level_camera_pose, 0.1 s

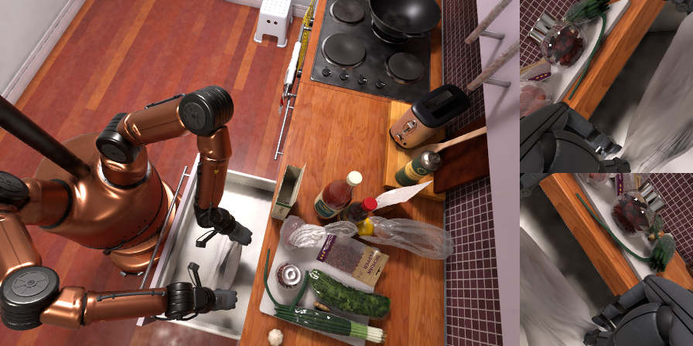R -45 967 -21, 1 100 1, 100 -1 -7, 1, tips 12 27 105, 16 42 105, 4 40 106, -11 39 102. L -9 983 146, 1 100 0, -92 1 38, 4, tips 12 -25 105, 15 -42 105, 5 -43 106, -11 -38 103. Camera 1833, 5 93 37, 100 -6 0
R489742245501600501600499493001t500500500i500500500m500500500r500500500 L498746287501600500408501538004t500500500i500500500m500500500r500500500

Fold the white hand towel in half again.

R490731245505600500600495493000t503522491i500487494m501492495r500501500 L499736286504600499408505538000t502477492i501513495m499506497
